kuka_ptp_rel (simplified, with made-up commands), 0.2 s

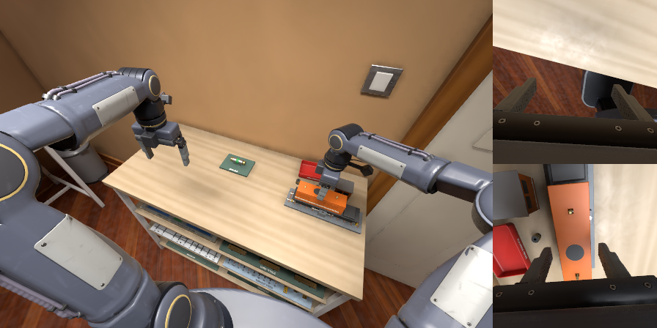R joints 14 46 44 84 -50 76 -37, 525 -133 121, 0 1 -100, -98 19 0, 67. L joints 8 7 0 89 -20 82 -6, 409 354 264, 0 0 -100, 0 -100 0, 110. Torso joints 449. Base. Camera 51 20 683, 67 17 -72, 25 -97 0

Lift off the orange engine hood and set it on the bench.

R: PTP_REL {A1 0.11, A2 1.21, A3 -1.14, A4 0.96, A5 -1.12, A6 -1.99, A7 0.67}
